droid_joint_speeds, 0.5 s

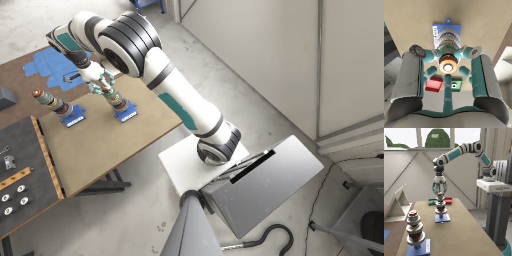R joints -26 41 73 0 66 75, 640 288 1052, 0 0 -100, 66 -75 0, 53, tips 0 -35 147, 33 -11 147, 21 28 146, -20 28 147, -33 -11 146. Torso joints 723. Base. Camera -8 158 1644, 32 -21 -92, -53 -85 0

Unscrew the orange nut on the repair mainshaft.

[0.00, 0.00, 0.00, 0.01, -0.01, 1.98, 0.67, 0.000, 0.006, 0.001, -0.006, 0.003, 0.000, -0.002, -0.003, 0.000, 0.002, -0.005, 0.000, 0.004, 0.001, 0.000, 0.000, 0.000, 0.000, 0.000]
